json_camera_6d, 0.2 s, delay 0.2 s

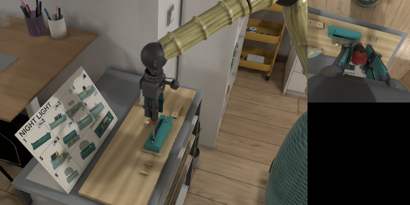R 1 28 1151, 0 76 65, -42 59 -69, 31. Camera 1026, 0 -75 -66
{"arm": {"position": [0.001, 0.028, 1.151], "rotation": [0.909, 0.275, -0.314, -0.417, 0.591, -0.690], "gripper": 0.031}}

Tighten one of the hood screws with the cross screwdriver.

{"arm": {"position": [-0.001, 0.029, 1.152], "rotation": [0.863, -0.339, 0.376, 0.506, 0.570, -0.648], "gripper": 0.000}}
